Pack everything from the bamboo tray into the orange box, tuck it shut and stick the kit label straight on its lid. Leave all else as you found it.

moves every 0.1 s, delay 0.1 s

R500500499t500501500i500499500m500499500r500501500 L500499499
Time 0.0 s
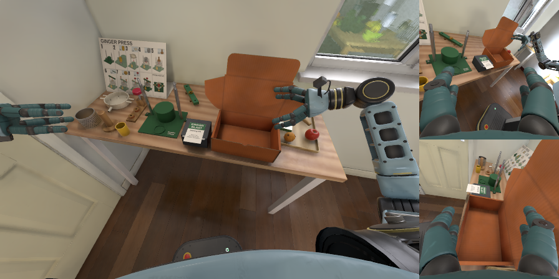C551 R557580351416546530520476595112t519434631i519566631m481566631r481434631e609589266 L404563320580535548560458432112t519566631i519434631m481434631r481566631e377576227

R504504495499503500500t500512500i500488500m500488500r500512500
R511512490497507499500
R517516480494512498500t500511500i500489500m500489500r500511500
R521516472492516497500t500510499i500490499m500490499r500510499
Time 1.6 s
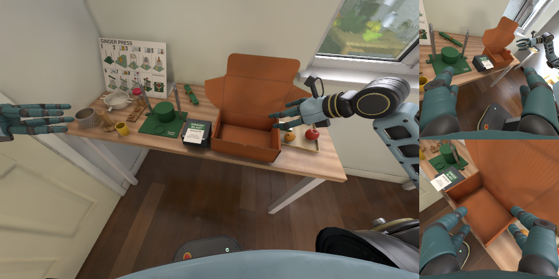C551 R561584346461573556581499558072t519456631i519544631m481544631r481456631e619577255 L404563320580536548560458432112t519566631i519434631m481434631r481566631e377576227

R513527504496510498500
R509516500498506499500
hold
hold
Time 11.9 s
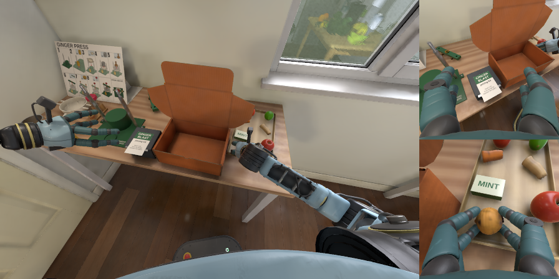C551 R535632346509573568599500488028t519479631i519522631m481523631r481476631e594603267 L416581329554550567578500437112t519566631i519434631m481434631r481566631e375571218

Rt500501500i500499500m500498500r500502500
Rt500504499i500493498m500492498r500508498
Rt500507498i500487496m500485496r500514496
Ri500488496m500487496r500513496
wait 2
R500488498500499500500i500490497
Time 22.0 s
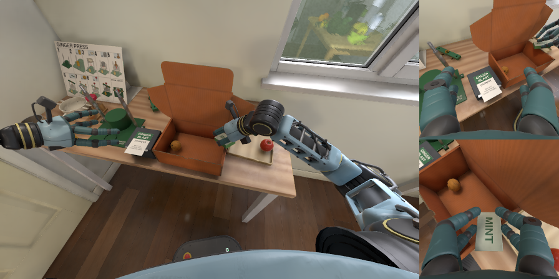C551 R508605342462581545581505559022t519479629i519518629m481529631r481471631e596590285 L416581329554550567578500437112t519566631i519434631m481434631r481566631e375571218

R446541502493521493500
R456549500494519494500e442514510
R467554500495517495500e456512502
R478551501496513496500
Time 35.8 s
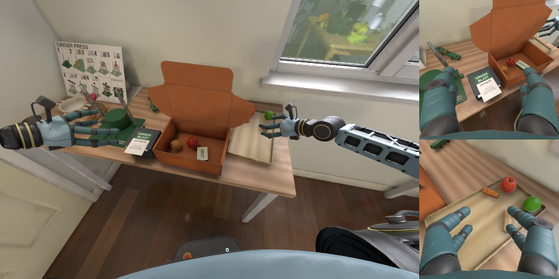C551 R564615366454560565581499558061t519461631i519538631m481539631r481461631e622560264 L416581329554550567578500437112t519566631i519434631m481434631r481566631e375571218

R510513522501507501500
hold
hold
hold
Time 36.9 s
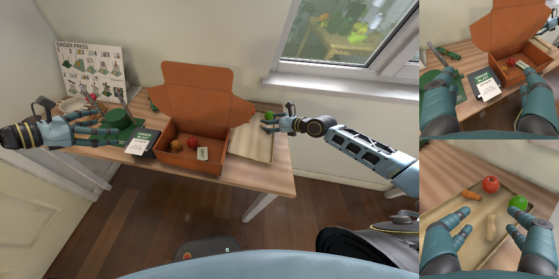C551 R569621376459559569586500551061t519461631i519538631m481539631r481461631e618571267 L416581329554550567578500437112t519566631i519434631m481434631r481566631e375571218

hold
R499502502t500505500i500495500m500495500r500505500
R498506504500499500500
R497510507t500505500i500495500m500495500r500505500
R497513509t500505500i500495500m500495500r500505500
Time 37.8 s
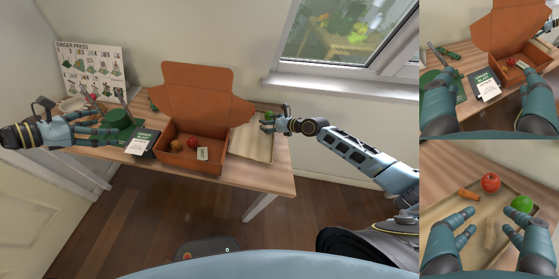C551 R567627380458559569585500552043t519471631i519530631m481531631r481469631e613579271 L416581329554550567578500437112t519566631i519434631m481434631r481566631e375571218

R499511503t500504500i500495500m500495500r500505500
R499509501t500504500i500495500m500495500r500505500
Rt500504500i500495500m500495500r500505500
R499502499t500504500i500495500m500495500r500505500
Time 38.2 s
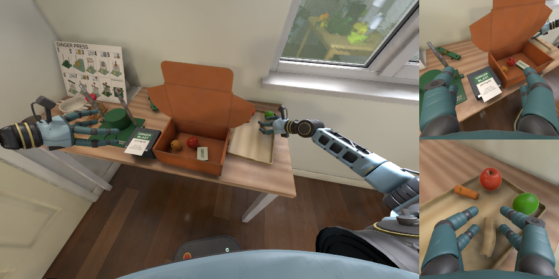C551 R567630381458559568585500552034t519475631i519525631m481526631r481474631e612580272 L416581329554550567578500437112t519566631i519434631m481434631r481566631e375571218

R500501499t500504500i500495500m500495500r500505500
Rt500504500i500495500m500495500r500505500
Rt500504500i500495500m500495500r500505500
Rt500504500i500495500m500495500r500505500
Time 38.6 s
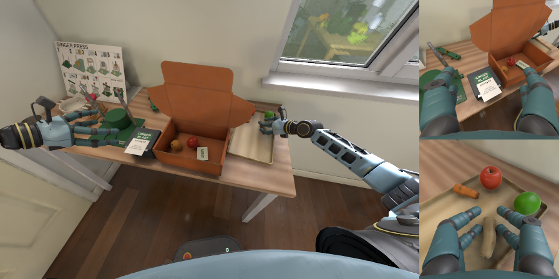C551 R567631381458559568585500552023t519480631i519520631m481521631r481480631e612581272 L416581329554550567578500437112t519566631i519434631m481434631r481566631e375571218

Rt500504500i500495500m500500499r500500499
Rt500504500i500495500m500500499r500500499
Rt500504500i500495500
Rt500504500i500495500
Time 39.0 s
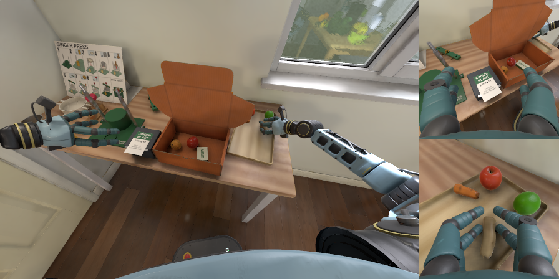C551 R567631381458560568585500552013t519485631i519514631m481520631r481480631e612581272 L416581329554550567578500437112t519566631i519434631m481434631r481566631e375571218

Rt500504500i500495500
Rt500504500i500495500m500500501r500500501
Rt500504500i500495500m500501500r500500501
Rt500504500i500496500m500500501r500500501
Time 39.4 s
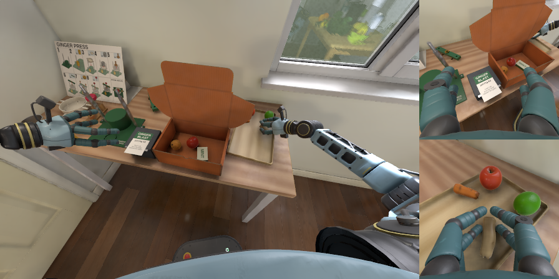C551 R567631381458559568585500552001t519490631i519508631m481521631r481480631e612581272 L416581329554550567578500437112t519566631i519434631m481434631r481566631e375571218

Rt500504501i500497500m500500499r500500499
Rt500501500i500498499m500497499r500504499
Rt500504498i500492497m500491498r500510497
Rt500503498i500493497m500493499r500508498
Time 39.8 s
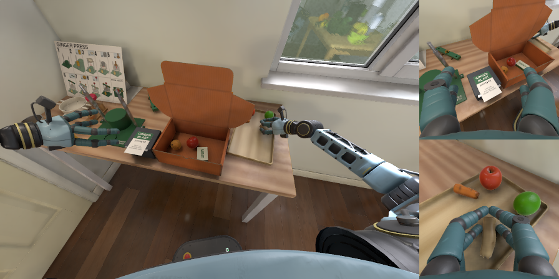C551 R567631381458560568585500552000t519493632i519506632m481520631r481480631e612581272 L416581329554550567578500437112t519566631i519434631m481434631r481566631e375571218

R499495495500498499500
R496487487499497498500
R490478475498495496500
R483471462497493495500
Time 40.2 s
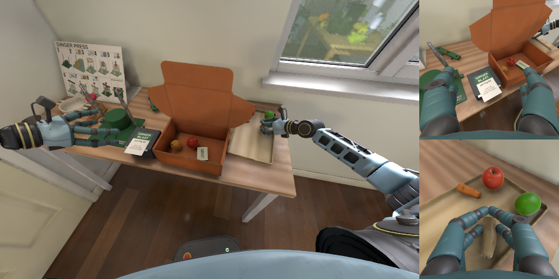C551 R566629379457561567584499554000t519493631i519505631m481520631r481482631e613579272 L416581329554550567578500437112t519566631i519434631m481434631r481566631e375571218

R477467453496492495500i500495498
R472466448495491495500t500502499
R468467447495491494500
R466468448495490494500
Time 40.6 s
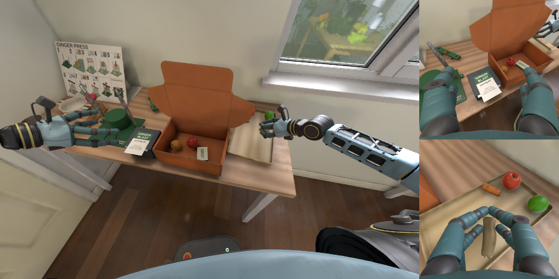C551 R559618364456566561579496561000t519493631i519505631m481520631r481482631e620567267 L416581329554550567578500437112t519566631i519434631m481434631r481566631e375571218

R463469449494490493500
R459470451493489493500m500494498
R453472456493488492500
R448474463492486492500i500496498
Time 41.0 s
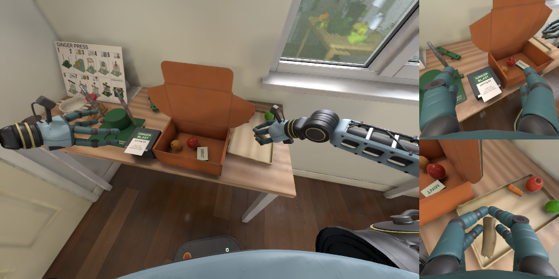C551 R546608347456574551571494570000t519492631i519505631m481520631r481482631e623555264 L416581329554550567578500437112t519566631i519434631m481434631r481566631e375571218

R442479473492485491500
R437485484491484490500e453567557
R433492495491483488500e438556568
R431500504491482488500
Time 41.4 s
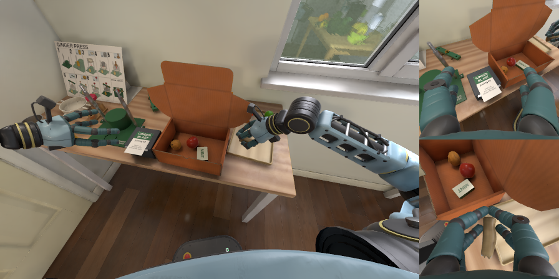C551 R527603338457583536558495581000t519492631i519505631m481520631r481482631e615572274 L416581329554550567578500437112t519566631i519434631m481434631r481566631e375571218

R432509510491482488500t500502499
R436519513491483488500
R445531510492485489500
R457544503494487491500
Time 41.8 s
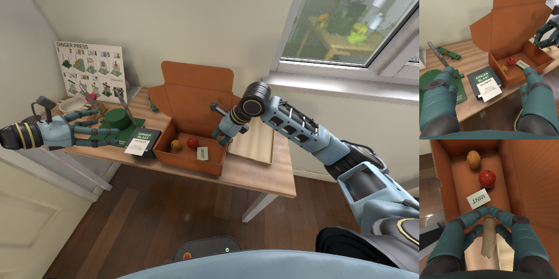C551 R504607341464592518539497592000t519492631i519505631m481520631r481482631e591583295 L416581329554550567578500437112t519566631i519434631m481434631r481566631e375571218

R472553494496490493500
R486557489497494496500
R496552487t500502499
R501541490499499500500
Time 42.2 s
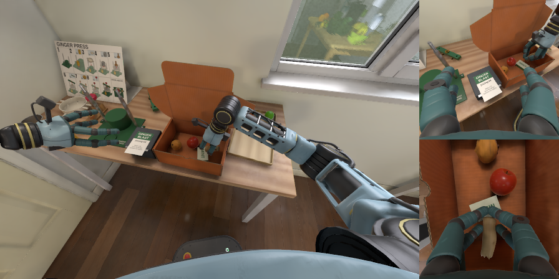C551 R495624340471595509528500596000t519492631i519505631m481520631r481482631e577587300 L416581329554550567578500437112t519566631i519434631m481434631r481566631e376571218

R502527494
hold
hold
hold
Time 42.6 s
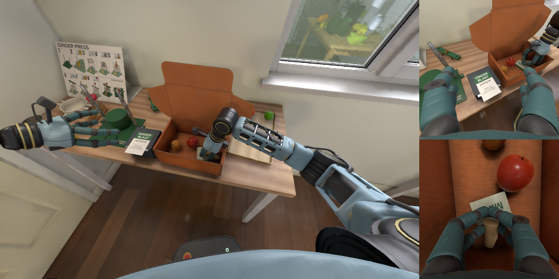C551 R495631338471595508527500596000t519492631i519505631m481523632r481485629e577591298 L416581329554550567578500437112t519566631i519434631m481434631r481566631e375571219

hold
Rt500505497i500493496m500491497r500507498
Rt500508496i500488494m500487495r500511496
hold
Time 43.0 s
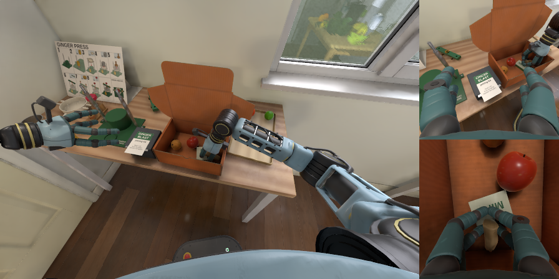C551 R495633338470595509527500596000t519492630i519504630m481517630r481486630e578591297 L416581329554550567578500437112t519566631i519434631m481434631r481566631e375571218

Rt500508497m500489496
hold
Ri500489495
R501502499500500500500t500498500i500500499m500498499r500501499
R502499499t500478503i500522503m500515502r500484502
R502489499500501500500t500469502i500537502m500526502r500473502
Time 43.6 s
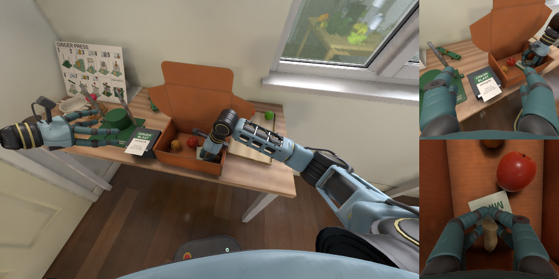C551 R495633338470595509527500596000t519493630i519504630m481516630r481485630e578591297 L416581329554550567578500437112t519566631i519434631m481434631r481566631e375571218

R504475499t500470502i500540501m500527501r500471501
R506456498501503501500t500475498i500529498m500518500r500481500e506486508
R511443498502504502500t500489498i500513498m500508499r500491499e510481509
R521439496504508503500t500496499i500503499
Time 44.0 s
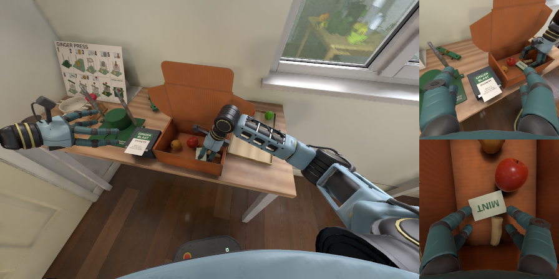C551 R495626338470595510529499596064t519460632i519541632m481541632r481459632e579589298 L416581329555550567578500437112t519566631i519434631m481434631r481566631e376571218

R533444496505512504500r500499500
R547460496506516505500
R559476495507519506500
R567487495508520507500
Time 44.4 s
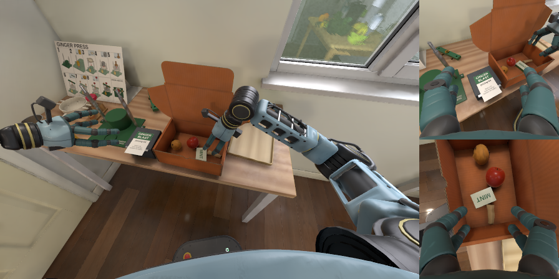C551 R505607337468593519540496591072t519456631i519544631m481543631r481456631e588583297 L416581329555550567578500437112t519566631i519434631m481434631r481566631e376571218

R570490496508520507500
R571489499508519506500
R570488503507519506500
R567488510508519506500
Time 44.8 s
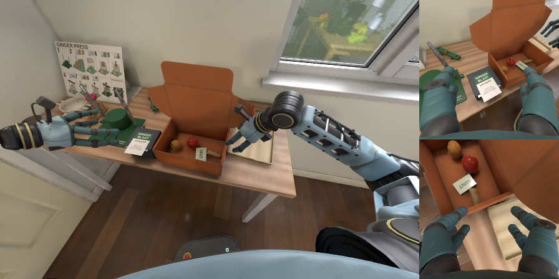C551 R527603337466587535561492579071t519456631i519544631m481543631r481456631e609577281 L416581329555550567578500437112t519566631i519434631m481434631r481566631e375571218

R563490518508519506500
R554494530509520506500
R545499542509520506500
R533505553509520506500
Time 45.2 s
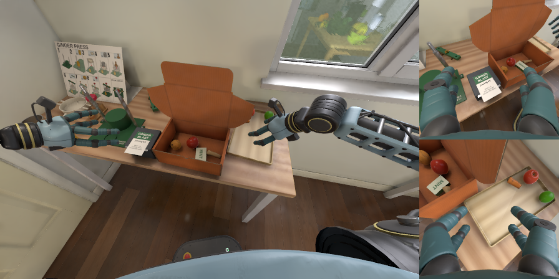C551 R549600343469581550578491562071t519456631i519544631m481543631r481456631e622554265 L416581329555550567578500437112t519566631i519434631m481434631r481566631e375571218

R522511561508519506500e488549520
R511516565508518506500
R503518566507517505500
R496520565507516505500
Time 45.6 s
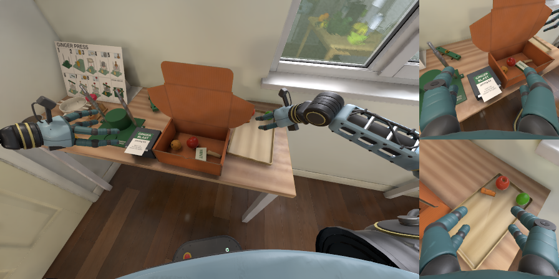C551 R558602363476574563590493542071t519456631i519544631m481543631r481456631e620564269 L416581329554550567578500437112t519566631i519434631m481434631r481566631e375571218

R491522564507515504500
R487524564507515504500
R485524562507514504500
R486522552506513504500
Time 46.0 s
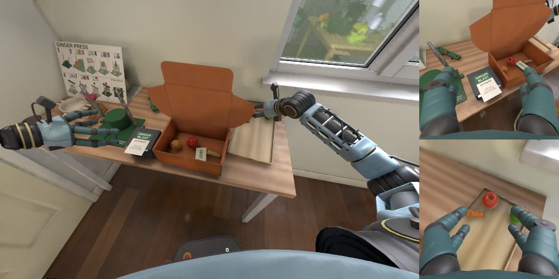C551 R557609386484568572597497525071t519456631i519544631m481543631r481456631e606582281 L416581329554550567578500437112t519566631i519434631m481434631r481566631e375571218

R487519539506512503500e462515524
R491513522504508502500
hold
hold
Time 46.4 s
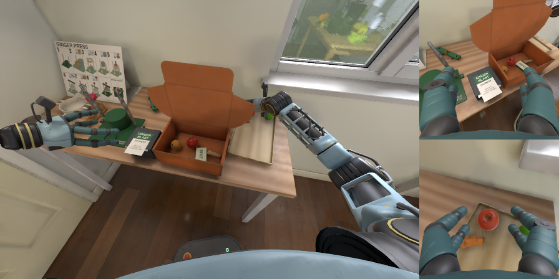C551 R554616401492563577599500511071t519456631i519544631m481543631r481456631e593588290 L416581329554550567578500437112t519566631i519434631m481434631r481566631e375571218

hold
hold
hold
R499508503t500505500i500494500m500495500r500504500
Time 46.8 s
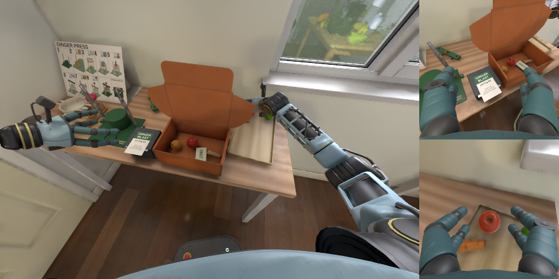C551 R553617402492562578600500510071t519456631i519544631m481543631r481456631e592588290 L416581329554550567578500437112t519566631i519434631m481434631r481566631e375571218

R499518507
R498528511t500505500m500495500r500504500
R498531512t500505500i500495500m500495500r500504500
R499529510t500505500i500495500m500495500r500504500
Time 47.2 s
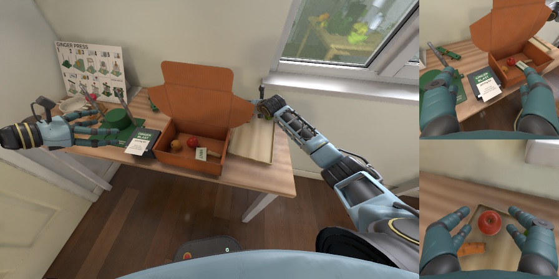C551 R552622404492562578599500510062t519461631i519539631m481539631r481459631e589589291 L416581329554550567578500437112t519566631i519434631m481434631r481566631e375571218

R499524506t500505500i500495500m500495500r500504500
R500515502t500505500i500495500m500495500r500505500
R500507500t500505500i500495500m500495500r500505500
Rt500505500i500495500m500495500r500505500
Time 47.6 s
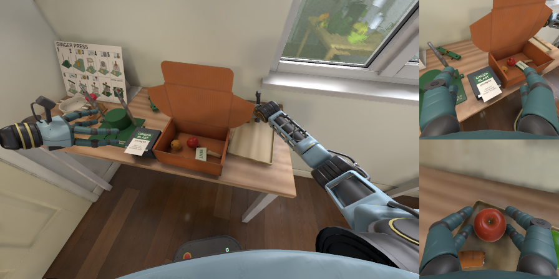C551 R552630407492562578599500510051t519467631i519534631m481534631r481463631e585591293 L416581329554550567578500437112t519566631i519434631m481434631r481566631e375571218

Rt500505500i500495500m500495500r500505500
Rt500505500i500495500m500495500r500505500
Rt500505500i500495500m500495500r500505500
Rt500505500i500495500m500499500r500501500
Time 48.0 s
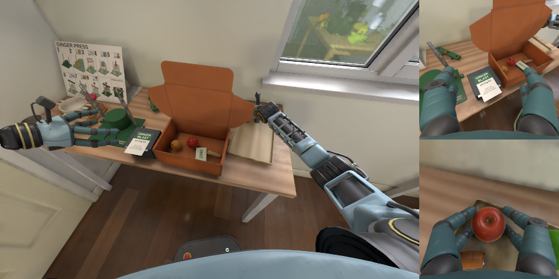C551 R552631407492562578599500510040t519473631i519529631m481530631r481468632e584592293 L416581329554550567578500437112t519566631i519434631m481434631r481566631e375571218

Rt500499500i500495500
Rt500501500i500499500m500497499r500503499
Rt500505498i500493498m500490498r500510498
Rt500510498i500489497m500485497r500516497
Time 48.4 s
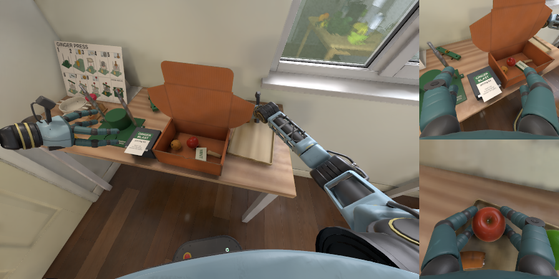C551 R552631407492562578599500510036t519474631i519525631m481530631r481469632e584592293 L416581329554550567578500437112t519566631i519434631m481434631r481566631e375571218

Rt500511497i500486496m500484496r500517496
Rm500484496
Ri500486496m500483496
R501494496500499500500i500485496r500516496
R502484490498496499500m500482495
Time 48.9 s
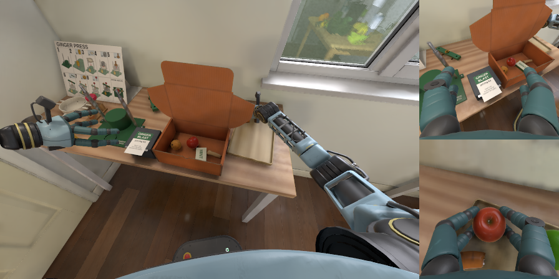C551 R552631407492562578599500510031t519477630i519524631m481528631r481471631e584592293 L416581329554550567578500437112t519566631i519434631m481434631r481566631e375571218

R503475477496493498500
R505471459493490498500i500485495r500517495e539485483
R505473444491487497500
R504479434490486497500
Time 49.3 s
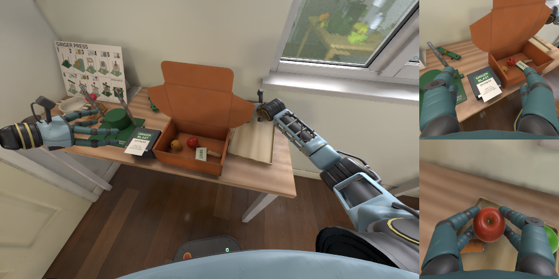C551 R553625401488565575599499516031t519477630i519524631m481528631r481472631e592589289 L416581329555550567578500437112t519566631i519434631m481434631r481566631e375571218

R501485430490486497500
R498488429490486497500
R495489430491487498500
R491488430491487498500
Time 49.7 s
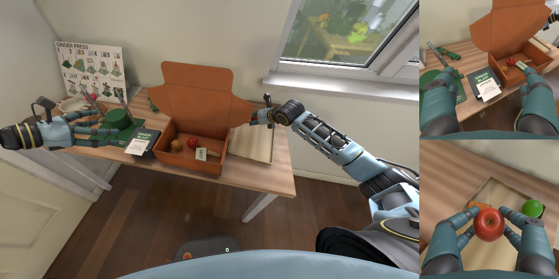C551 R553619378480573565595498532030t519477630i519523630m481527631r481472631e607582279 L416581329555550567578500437112t519566631i519434631m481434631r481566631e375571218

R484485432491489498500e526465479
R476481436492490498500
R467477443493491498500
R457474452494493499500
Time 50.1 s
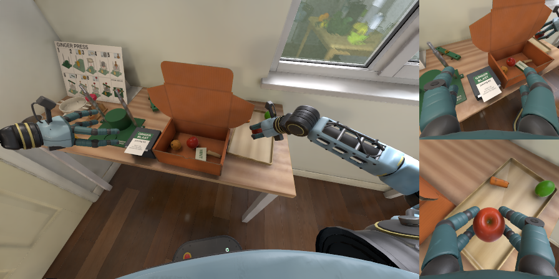C551 R549614356474579556590498544030t519477630i519523630m481527631r481472631e617571271 L416581329555550567578500437112t519566631i519434631m481434631r481566631e375571218

R448474463496495499500
R440476473497496500500
R435482483
R432488490499498500500
